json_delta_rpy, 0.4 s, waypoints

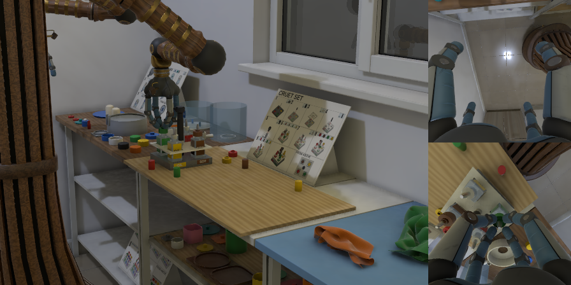R 453 89 158, 0 0 -100, -2 100 0, 24, tips 0 -22 179, 23 0 179, 0 22 179, -23 0 180. L 111 655 310, 0 0 -100, 66 -75 0, 195, tips 0 110 179, 110 0 179, 0 -110 179, -110 0 179. Base. Camera -548 -2062 698, 48 84 -25, 87 -49 0

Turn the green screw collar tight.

{"right": {"position": {"x": 0.1, "y": -0.3, "z": -7.4}, "rotation": {"roll": 0.0, "pitch": -0.2, "yaw": 12.2}, "index": {"index_x": -0.4, "index_y": -0.1, "index_z": -0.6}, "middle": {"middle_x": 0.8, "middle_y": -0.4, "middle_z": 0.1}, "ring": {"ring_x": 1.0, "ring_y": 0.0, "ring_z": -1.1}}, "left": {"position": {"x": 0.0, "y": 0.2, "z": -0.2}}}
